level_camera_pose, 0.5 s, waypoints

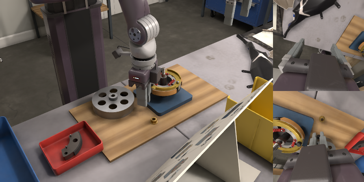R 13 532 661, 1 100 -1, -41 -1 -91, 13. L 346 404 960, 1 100 0, -73 1 -68, 94. Base. Camera 596, -1 60 80, 100 2 0
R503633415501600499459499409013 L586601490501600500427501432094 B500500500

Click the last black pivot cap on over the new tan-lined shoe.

R524620427500600499459499409000
